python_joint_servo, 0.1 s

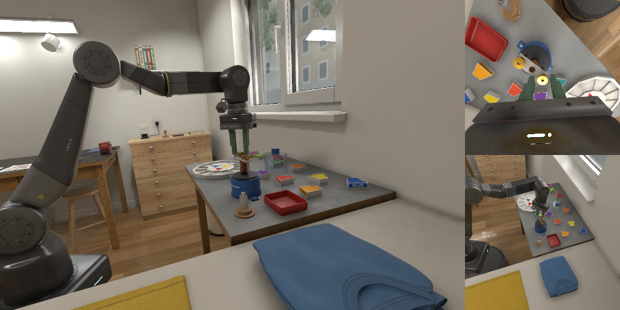R joints -32 39 51 0 90 143, 596 264 139, 0 0 -100, -94 35 0, 31. Torso joints 245. Camera 652 -452 280, -11 97 -21, 99 10 -8
arm.servo_j([-0.566, 0.679, 0.887, 0.001, 1.570, 2.497])
arm.gripper.move(0.031)
torso.move(0.245)

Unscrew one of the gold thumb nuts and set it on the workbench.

arm.servo_j([-0.565, 0.680, 0.886, 0.002, 1.575, 2.497])
arm.gripper.move(0.000)
